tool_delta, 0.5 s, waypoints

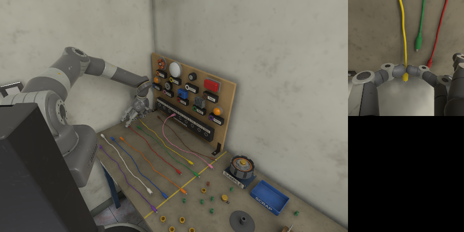R -241 754 1044, -22 97 11, -75 -10 -66, 0, tips 0 -13 158, 30 110 169, 0 10 160, -30 105 171. Base. Camera 798, 0 58 82, 100 0 0

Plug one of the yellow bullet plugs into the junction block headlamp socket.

R519495459514499538500t500506497i500489506m500490494r500489506 B501500499
